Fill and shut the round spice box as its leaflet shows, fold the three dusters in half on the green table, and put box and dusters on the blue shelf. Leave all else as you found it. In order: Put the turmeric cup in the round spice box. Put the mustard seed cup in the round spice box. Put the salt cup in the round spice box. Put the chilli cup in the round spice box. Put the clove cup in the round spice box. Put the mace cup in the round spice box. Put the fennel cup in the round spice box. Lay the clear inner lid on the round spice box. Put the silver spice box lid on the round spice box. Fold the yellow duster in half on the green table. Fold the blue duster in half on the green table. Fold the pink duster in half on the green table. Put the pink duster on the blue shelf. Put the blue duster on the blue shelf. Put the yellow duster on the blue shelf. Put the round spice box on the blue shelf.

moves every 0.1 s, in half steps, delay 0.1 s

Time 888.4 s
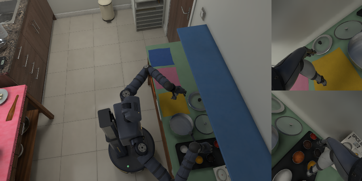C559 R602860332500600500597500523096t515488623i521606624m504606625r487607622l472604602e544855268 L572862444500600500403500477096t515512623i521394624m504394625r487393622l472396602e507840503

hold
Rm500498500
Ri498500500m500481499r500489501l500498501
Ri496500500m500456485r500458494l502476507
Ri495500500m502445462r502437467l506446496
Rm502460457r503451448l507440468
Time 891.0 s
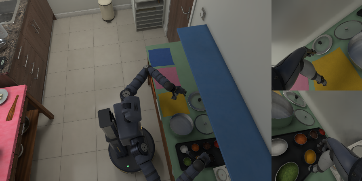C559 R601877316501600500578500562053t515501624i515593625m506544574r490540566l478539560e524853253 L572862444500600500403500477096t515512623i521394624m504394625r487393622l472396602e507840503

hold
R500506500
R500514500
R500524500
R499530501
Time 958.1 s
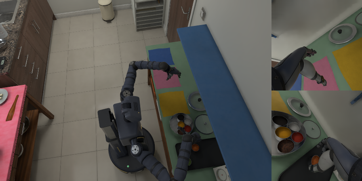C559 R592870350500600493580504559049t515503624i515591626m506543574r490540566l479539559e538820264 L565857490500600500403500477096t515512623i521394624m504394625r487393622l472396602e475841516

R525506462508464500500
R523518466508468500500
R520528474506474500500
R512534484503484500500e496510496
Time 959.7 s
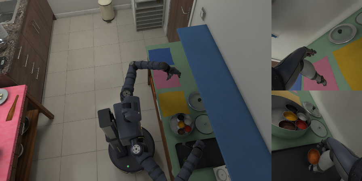C559 R598886341500600500560500580049t515503624i515591626m506543574r490540566l479539559e534830259 L565857490500600500403500477096t515512623i521394624m504394625r487393622l472396602e475841516

R497516500
R500506500
hold
hold
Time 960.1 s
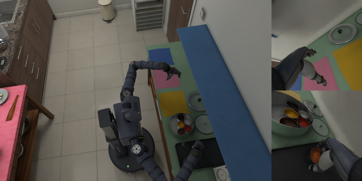C559 R598889341500600500560500580049t515503624i515591626m506543574r490540566l479539559e535830259 L565857490500600500403500477096t515512623i521394624m504394625r487393622l472396602e475841516

Rt500504500i500497500
Rt500505500i500496500
Rt500505500i500496500
Rt500504500i500496500
Rt500504500i500496500
Rt500504500i500496500
Rt500504500i500495500
Rt500499500i501500500
Rt500504500i500496500
Rt501509499i501491499m500500497r500500497l500501498
Rt501514499i501487499l501500497
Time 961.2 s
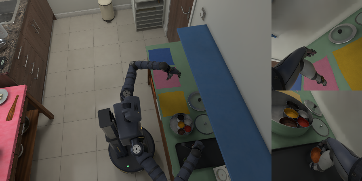C559 R598889341500600500560500580038t515510624i515583626m506543574r490540566l479539559e535830259 L565857490500600500403500477096t515512623i521394624m504394625r487393622l472396602e475841516

Rm500500497r500500497l501500497
Rt501514499i501486499m500500497r500500497l501501498
Rm500500497r500500497l500500498
Rm500500497r500500497l500500498
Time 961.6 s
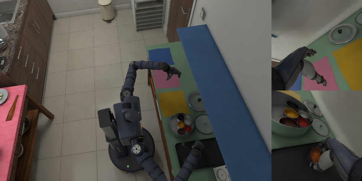C559 R598889341500600500560500580036t515511624i515582625m506543569r490540562l479540555e535830259 L565857490500600500403500477096t515512623i521394624m504394625r487393622l472396602e475841516

R500498500
R500488500m500500497r500501497l500501498
R500476500
R500464500m500500497l500501498
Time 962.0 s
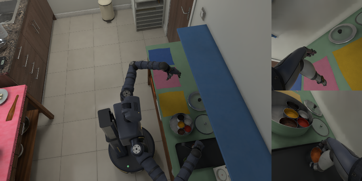C559 R598888341501600500560500580036t515511624i515582625m506543566r490540559l479540553e534830259 L565857490500600500403500477096t515512623i521394624m504394625r487393622l472396602e475841516

R500452500499498501500m500501498r500501498
R500440500500488500500e501482504
R496434504500478500500e503480506
R486436515500472500500m500501499r499502499l500501499e505478509
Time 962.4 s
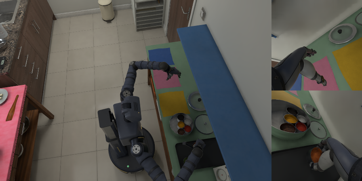C559 R598877341500600500555500584037t515511624i515581625m506544564r490541557l479541551e534827260 L565856490500600500403500477096t515512623i521394624m504394625r487393622l472396602e475841516

R476446527501468501500e512482513
R465466542501468501500
R458486549500468500500
R453498553499468501500
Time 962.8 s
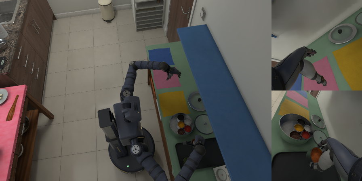C559 R590867349500600500531500595037t515511624i515581625m506545563r490543556l478542551e537824263 L565857490500600500403500477096t515512623i521394624m504394625r487393622l472396602e475841516

R453500553500468500500
R453500553500468500500
R452498554501468501500
R452500554501468501500e525488528
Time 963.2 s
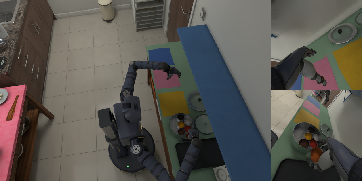C559 R581867359500600500510500599037t515511624i515581625m506545563r490543556l478542551e543823268 L565857490500600500403500477096t515512623i521394624m504394625r487393622l472396602e475841516

R452500551500470500500e525486531
R453498553500470500500e528488534
R453500553501468501500e529490538
R453500553501468501500
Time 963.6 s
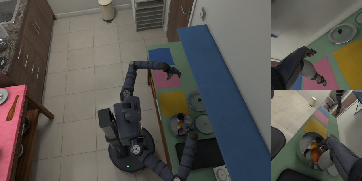C559 R571867371500600500487500599037t515511624i515581625m506545563r490543556l478542551e549820275 L565856490500600500403500477096t515512623i521394624m504394625r487393622l472396602e475841516

R455500551500470500500
R459506544500482500500
R468514534
R482518519501498501500
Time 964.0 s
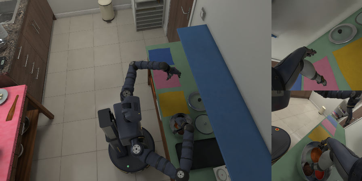C559 R562868381500600499470501595037t515511624i515581625m506545563r490543556l478542551e554819283 L565857490500600500403500477096t515512623i521394624m504394625r487393622l472396602e475842516

R494520505
R500514500
hold
hold
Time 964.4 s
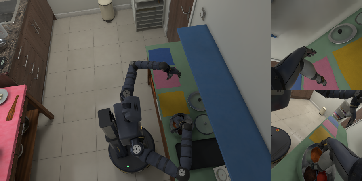C559 R561872383499600500469500595037t515511624i515581625m506545563r490543556l478542551e554820284 L565857490500600500403500477096t515512623i521394624m504394625r487393622l472396602e475842516

hold
R499502499
R495504497
R495506497
R496508498
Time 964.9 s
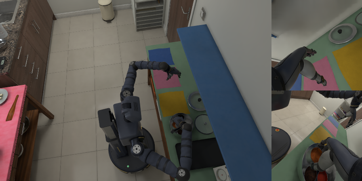C559 R560872382499600500469500595037t515511624i515581625m506545563r490543556l478542551e554820283 L565857490500600500403500477096t515512623i521394624m504394625r487393622l472396602e475842516

R500510500
R500510500
R500510500e500496500
R500510500
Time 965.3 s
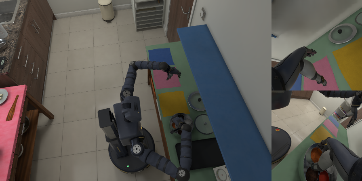C559 R560874382499600500469500595037t515511624i515581625m506545563r490543556l478542551e554821283 L565857490500600500403500477096t515512623i521394624m504394625r487393622l472396602e475841516

R500510500500500497500
R500512500
R500510500
R499510499
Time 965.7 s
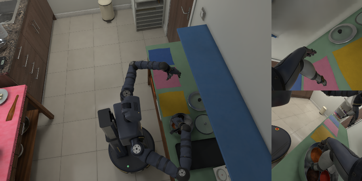C559 R560877382500600500469500595037t515511624i515581625m506545563r490543556l478542551e555821283 L565857490500600500403500477096t515512623i521394624m504394625r487393622l472396602e475841516

R499510499
R500510500
R500510500
R500510500
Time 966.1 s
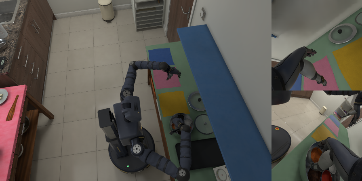C559 R560879382500600500469500595037t515511624i515581625m506545563r490543556l478542551e555822283 L565857490500600500403500477096t515512623i521394624m504394625r487393622l472396602e475841516

R500510500
R500510500
R500510500
R500510500
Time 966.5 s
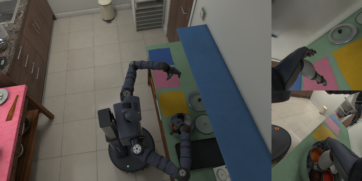C559 R560881382500600500469500595037t515511624i515581625m506545563r490543556l478542551e555823283 L565857490500600500403500477096t515512623i521394624m504394625r487393622l472396602e475841516

R500510500
R500510500
R499510499
R499510499
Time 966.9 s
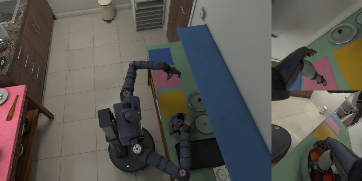C559 R560884382500600500469500595037t515511624i515581625m506545563r490543556l478542551e556825283 L565857490500600500403500477096t515512623i521394624m504394625r487393622l472396602e475841516

R500510500
R500510500
R500510500
R500510500
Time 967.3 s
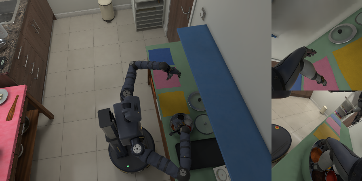C559 R560886382500600500469500595037t515511624i515581625m506545563r490543556l478542551e556826283 L565857490500600500403500477096t515512623i521394624m504394625r487393622l472396602e475841516

R500510500
R500510500
R500508500e501498504
R500506500e500494503
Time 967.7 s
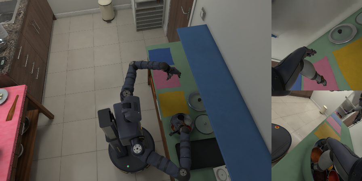C559 R560888382500600500469500595037t515511624i515581625m506545563r490543556l478542551e556826284 L565857490500600500403500477096t515512623i521394624m504394625r487393622l472396602e475841516

R500504500
hold
hold
hold
